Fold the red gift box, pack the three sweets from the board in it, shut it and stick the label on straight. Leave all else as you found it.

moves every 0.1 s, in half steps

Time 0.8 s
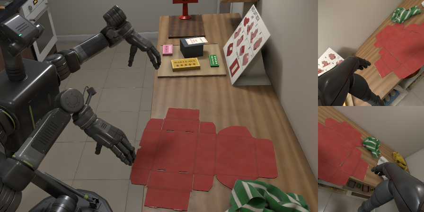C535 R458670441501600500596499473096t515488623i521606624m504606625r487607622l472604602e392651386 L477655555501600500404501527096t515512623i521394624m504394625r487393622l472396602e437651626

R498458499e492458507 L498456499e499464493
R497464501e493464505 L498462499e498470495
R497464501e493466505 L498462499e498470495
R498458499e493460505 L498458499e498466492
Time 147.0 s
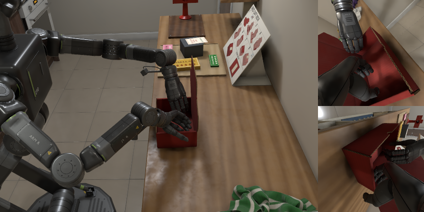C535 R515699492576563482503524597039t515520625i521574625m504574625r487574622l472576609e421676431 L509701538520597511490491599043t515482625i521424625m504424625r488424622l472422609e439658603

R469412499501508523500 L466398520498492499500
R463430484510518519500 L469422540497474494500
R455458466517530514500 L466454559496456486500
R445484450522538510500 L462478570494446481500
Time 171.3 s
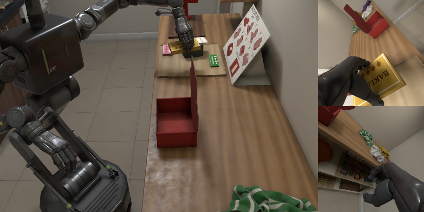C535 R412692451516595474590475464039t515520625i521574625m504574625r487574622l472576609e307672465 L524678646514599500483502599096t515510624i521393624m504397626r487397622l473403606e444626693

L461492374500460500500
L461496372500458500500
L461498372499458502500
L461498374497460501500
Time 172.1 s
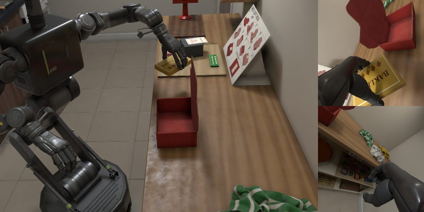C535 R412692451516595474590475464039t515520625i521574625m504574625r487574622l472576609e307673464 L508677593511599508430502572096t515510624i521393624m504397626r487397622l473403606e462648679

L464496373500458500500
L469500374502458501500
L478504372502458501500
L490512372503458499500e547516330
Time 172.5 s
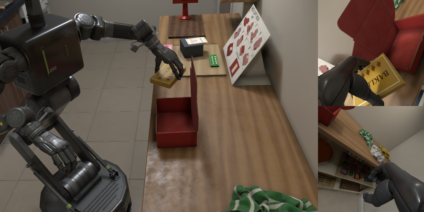C535 R412692450516595474590475464039t515520625i521574625m504574625r487574622l472576609e307672464 L502678568508599511412502548096t515510624i521393624m504397626r487397622l473403606e478663646

L502520371501460498500e536480349
L511522376501460498500e527458362
L516522379500460500500e512464361
L517520377500460500500e492480355
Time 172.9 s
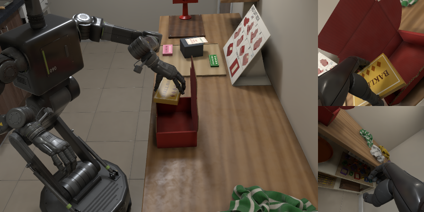C535 R412692450516595474590475464039t515520625i521574625m504574625r487574622l472576609e307673464 L503682542505599514402502521096t515510624i521393624m504397626r487397622l473403606e484658616

L517522377500460500500e475488354
L511518404500468500500
L505508453498484499500
hold
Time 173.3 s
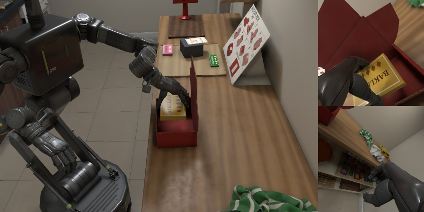C535 R412693449516595475590475464039t515520625i521574625m504574625r487574622l472576609e307672464 L505685522502599515400502500096t515510624i521393624m504397626r487397622l473403606e479656593

L502500508498500499500
hold
L499504502t499466504i499520505m501510501r500506501
L504526502
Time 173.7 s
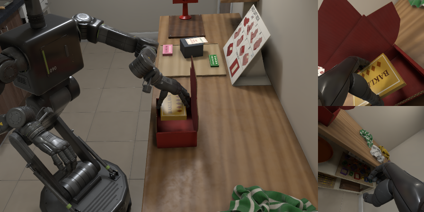C535 R413692450516595474590475464039t515520625i521574625m504574625r487574622l472576609e307672464 L505686523502599514400502500096t515510624i521393624m504397626r487397622l473403606e479657593

L508554507
L509570509
L503574506
L500572504
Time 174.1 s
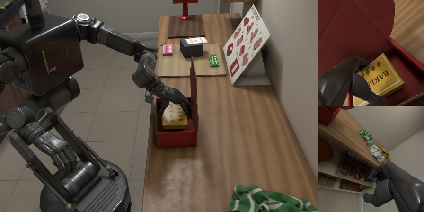C535 R412692450516595474590475464039t515520625i521574625m504574625r487574622l472576609e307672464 L507699524502599514400502500096t515510624i521394624m504397626r487397622l473403606e478663595

L498570504e490528506
L499554502e494520503
L501536503e495514502
L499516502e497508501
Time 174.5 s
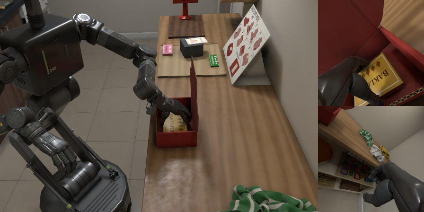C535 R412692450516595475590475464039t515520625i521574625m504574625r487574622l472576609e307673464 L507711524502599514400502500096t515511624i521393624m504397626r487397622l473403606e476668596

hold
hold
hold
L502498501500500500500
hold
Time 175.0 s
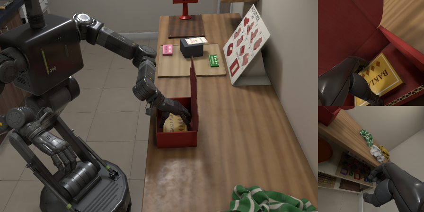C535 R412692450516595474590475464039t515520625i521574625m504574625r487574622l472576609e307672464 L507711524504599514400504500096t515510624i521394624m504397626r487397622l473403606e476668596

hold
hold
L499496502500500500500
hold
L501498503
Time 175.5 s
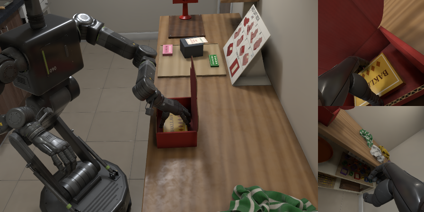C535 R412692450516595474590475464039t515520625i521574625m504574625r487574622l472576609e307672464 L507711523504599513400504500096t515510624i521394624m504397626r487397622l473403606e476668596

L501498503
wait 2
Lt499480504i500512503m500506500r500504501l500499500
L499498502t500497501i500502501m500501500r500501500
Lt500501500i500499500m500499500r500499500
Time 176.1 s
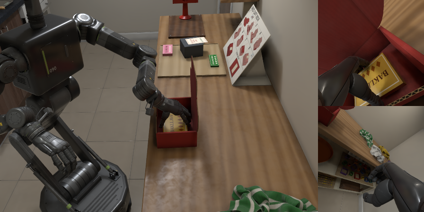C535 R412692450516595474590475464039t515520625i521574625m504574625r487574622l472576609e307672464 L507711523504599513400504500096t515513623i521393624m504397626r487397622l473403606e476668597

Li500498499m500498499r500498500l500499499
Lt500501500i500497498m500497499r500497500l500498499
Li500497498m500497498r500497500
Lt500503498i500497498m500496498r500496499l500497499
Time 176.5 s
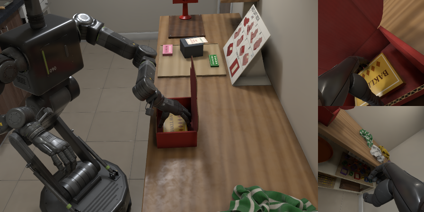C535 R412692450516595474590475464039t515520625i521574625m504574625r487574622l472576609e307672464 L507711523504599514400504500096t515514622i521390622m504394625r487393622l473400605e476668596

Li500499499m500498499
Lt500501499
hold
Lt500501499
hold
Lt500502498
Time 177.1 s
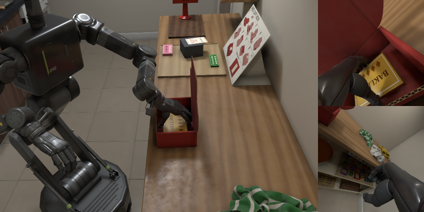C535 R412692450516595474590475464039t515520625i521574625m504574625r487574622l472576609e307672464 L507711523504599514400504500096t515515621i521390621m504392624r487391621l473399604e476668596

Lt500504497
Lt500505496
Lt500504497
hold
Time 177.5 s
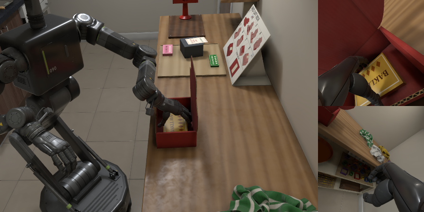C535 R412692450516595474590475464039t515520625i521574625m504574625r487574622l472576609e307672464 L507711523504599514400504500096t514516619i521390621m504392624r487391621l473399604e476668596

hold
hold
hold
hold
hold
Lt501503499
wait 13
Lt502503498
hold
hold
hold
hold
hold
hold
hold
hold
hold
Lt501503499
hold
hold
hold
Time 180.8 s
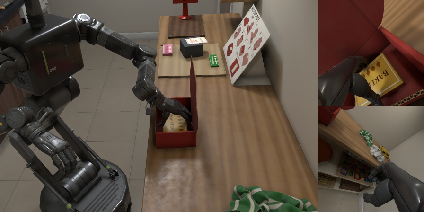C535 R412692450516595474590475464039t515520625i521574625m504574625r487574622l472576609e307672464 L507711523504599514400504500096t515517619i521390621m504392624r487391621l473399604e476668596

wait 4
L499496502500500500500
L498486504501500503500
L497458505501500503500
L500412504
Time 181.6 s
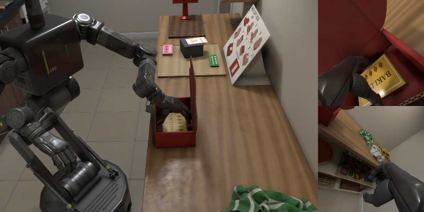C535 R412692450516595475590475464039t515520625i521574625m504574625r487574622l472576609e307672464 L507706524502599514400502500096t516517619i521390621m504392624r487391621l473399604e477667596

L499382515
L494388545t500501500e525452529
L490414581499500502500t499499502i500500501m500499500r500498499l500497498e534450571
L486456613497500501500t499498501m500498499l500496497e539446612
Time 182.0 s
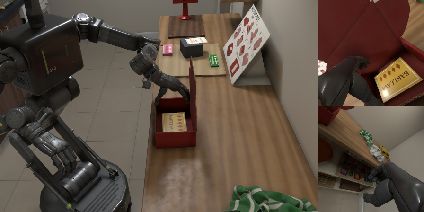C535 R412692450516595475590475464039t515520625i521574625m504574625r487574622l472576609e307672465 L505686534502599513400502500096t516518620i521389622m504392624r487390620l473399604e482658602

L483484636497502501500t499498500e533438641
L479500643e518434647
L479498643496500503500m500499500e500446650
L483502644e482470650
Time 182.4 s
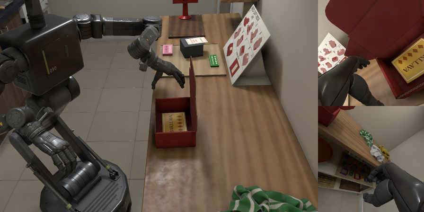C535 R412692450517595474590475464039t515520625i521574625m504574625r487574622l472576609e307672464 L502685558503599511400503501096t515516620i521390622m504390623r487389620l474398604e486646631

L491500643496500503500e464488651
L497502644e447488651
L500500643497502501500e429484652
L501500644
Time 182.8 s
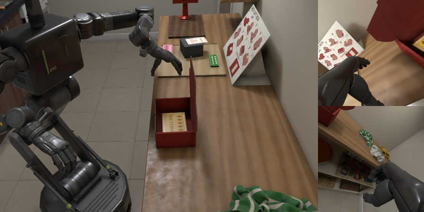C535 R412692450516595474590475464039t515520625i521574625m504574625r487574622l472576609e307672465 L501685590503600508400503502096t515516620i521390622m504390623r487389620l474398603e476643662

L502500642497500501500
L503500641497500501500
L504498639497502501500
L505498637
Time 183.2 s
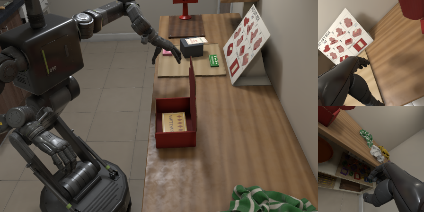C535 R412692451517595474590475464039t515520625i521574625m504574625r487574622l472576609e307672465 L501685619502600507400502503096t515516620i521390622m504390623r487389620l473398603e452636689

L505498637497500501500
L504500639497500501500e361464554
L505500642497500501500
L506498640496500500500
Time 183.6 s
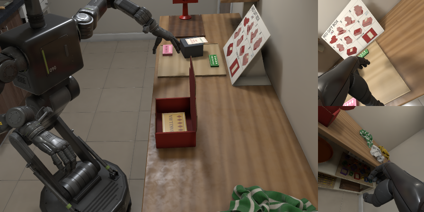C535 R412692451517595474590475464039t515520625i521574625m504574625r487574622l472576609e307672465 L502686647502600505400502503096t515516621i521390622m504390623r487389620l473398603e424628701

L507498638
L507498638498500499500e417482505
L505500637497502501500e433490502
L505498637e447498501
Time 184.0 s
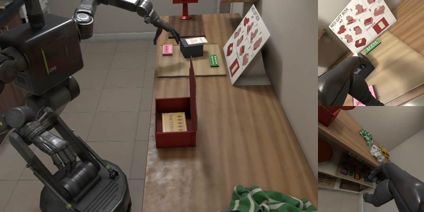C535 R412692451516595474590475464039t515520625i521574625m504574625r487574622l472576609e307673464 L502686676502600502400502504096t515516620i521390622m504390623r487389620l473398603e407624703

L506498640498502499500e463504501
L505500637498500499500e478518502
L505498617498500499500
L501498564
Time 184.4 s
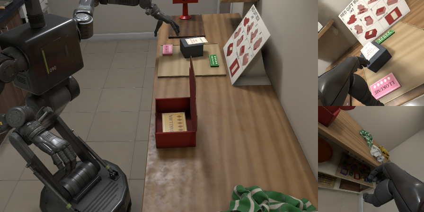C535 R412692451517595474590475464039t515520625i521574625m504574625r487574622l472576609e307672464 L503686701502600500400502504096t515516620i521390622m504390623r487389620l473398603e402626703

L501498519
hold
hold
hold
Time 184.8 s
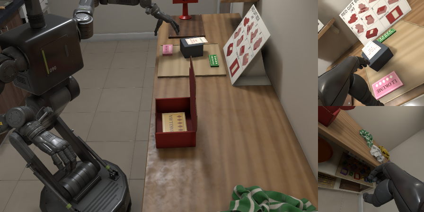C535 R412692451516595474590475464039t515520625i521574625m504574625r487574622l472576609e307672464 L503686702502600500400502504096t515516621i521390622m504390623r487389620l473397603e402627703

hold
L502536496t500497502i500506503m500505502r501506502l499505503
L502574496t500492504i500512503m500511502r501512502l499509505
L504596497t500490504i500513503m500512502r500513501l499509504
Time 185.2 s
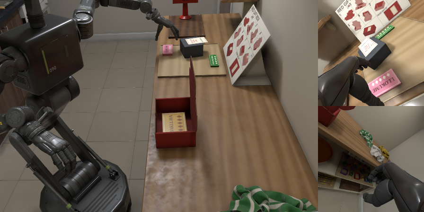C535 R412692451517595474590475464039t515520625i521574625m504574625r487574622l472576609e307672464 L503693702502600500400502504096t515514622i521395624m504394625r488395621l473402606e403628703

L504590497t500489502m500511500r500511500l500504502
L502568496t500491501i500505500m500511500r500505500l500502501
L499542497t500492500i500504500m500505500r500505500
L499526497t500496500i500504500m500504500r500505500
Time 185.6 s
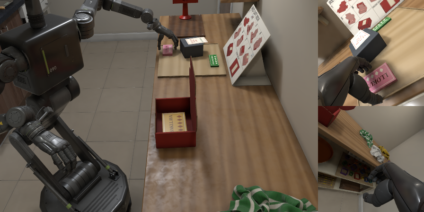C535 R412692451516595474590475464039t515520625i521574625m504574625r487574622l472576609e307672464 L504708702502600500400502504078t515500625i521406625m504408625r488406622l472407608e407631703

L499522497t500496500i500504500r500504500
L501514498i500502500
Lt500487501i500506501m500504500
Lt501475499i500512500m500508499
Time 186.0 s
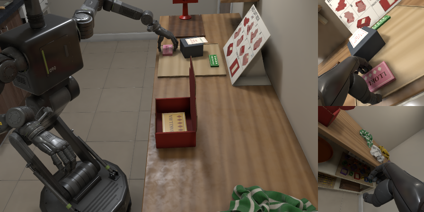C535 R412692450517595474590475464039t515520625i521574625m504574625r487574622l472576609e307672464 L503710702502600500400502504071t515497625i521411626m504411625r488409622l473407608e408632703

Lt501472498i500513500
Lt501478499i500507500r500506500l500505501
L510504499t500503500i500491500m500494501r499500500l500501500
L515504497t500505499i501488499r500499500l500499500
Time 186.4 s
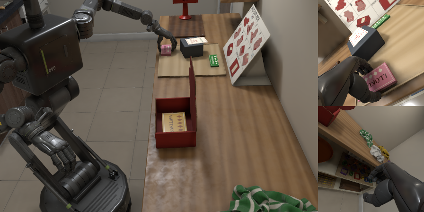C535 R412692450517595474590475464039t515520625i521574625m504574625r487574622l472576609e307673464 L503710702501600500400501504066t515495625i521415626m504413625r487412622l473410609e407631703

L518502496t500505499l500499500
L514502499t500501500i500497500l500500501
L513500498l500499500
L513500498t500496500i500501500
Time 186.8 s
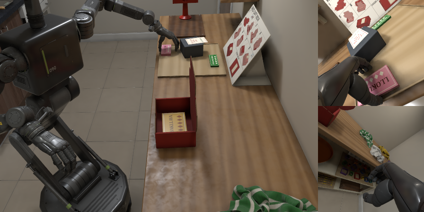C535 R412692451517595474590475464039t515520625i521574625m504574625r487574622l472576609e307673464 L505710702501600500400501504079t515504624i521409626m504410625r488409622l473409608e410632703

L513500498t500493501
Lt500491501
Lt500489501
Lt500487501
Lt500486501m499499500
Lt500493501i500504500m499503500r500503500l500501501
Lt500496501i500510500m500508500r500508500l500507501
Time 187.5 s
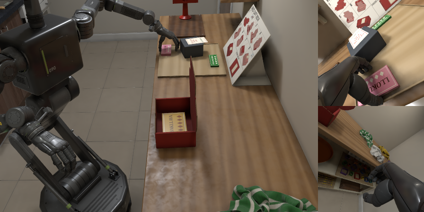C535 R412692450517595474590475464039t515520625i521574625m504574625r487574622l472576609e307673464 L505710702501600501400501504079t515505624i521411625m504410626r488410622l472407608e410632703

Lt500495501i500502500m500501500r500507500l500507501
Lt500487502i500502501m500499500r500504500l500504500
Lt500477501i500504500m500499499l499499499
Lt501467501i499511500m500503499l499497498
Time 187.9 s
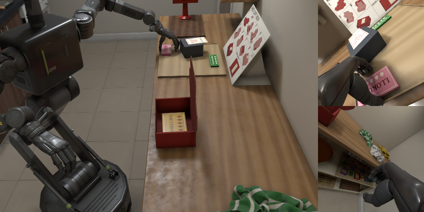C535 R412692450517595474590475464039t515520625i521574625m504574625r487574622l472576609e307672464 L506710702501600500400501504076t515506624i521416626m504414625r488416622l474417611e410632703

Lt501466500l499497498
Ll499497498
Ll499497498
Ll499497498
Ll499496498
